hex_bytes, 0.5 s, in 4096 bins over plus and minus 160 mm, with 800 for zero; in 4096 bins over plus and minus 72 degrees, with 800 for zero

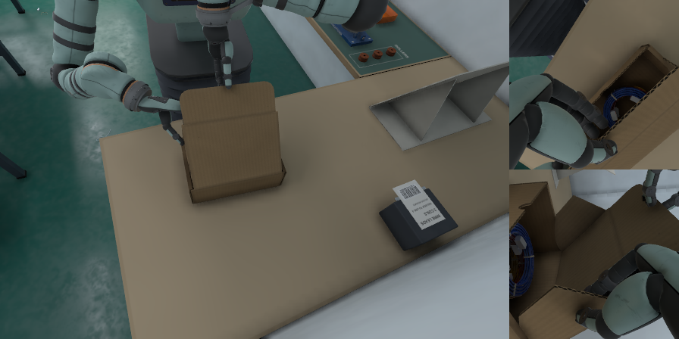R -102 483 348, 41 69 -60, 91 -38 18, 1, tips 10 29 103, 17 37 104, 4 48 104. L -17 390 428, 21 58 -79, 16 -82 -55, 13, tips 12 -26 105, 17 -52 105, 3 -51 106. Base. Camera 628, 9 86 50, 99 -10 0

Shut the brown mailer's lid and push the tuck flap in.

800800800800800800FFF8008008008008008008008008007FC7D8896800800800FFF8017D87F68008447F780082F7F7800800800
